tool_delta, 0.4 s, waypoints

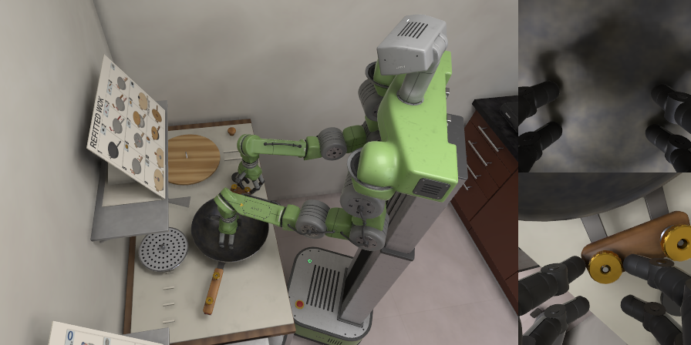R -10 1228 915, 0 100 0, -86 0 51, 28, tips 18 -22 146, 18 23 147, -18 21 146, -18 -21 146. L -86 1297 714, -1 100 0, 17 0 99, 70, tips 18 43 147, 18 -43 147, -18 -43 147, -18 43 147. Base. Camera 1327, 2 78 63, 100 -2 0

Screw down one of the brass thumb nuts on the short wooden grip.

R505513501500500416482t500510501i500489500m500491501r500509501 L496499513500500500499t500500500i500502499m500503501r500497501 B500499500
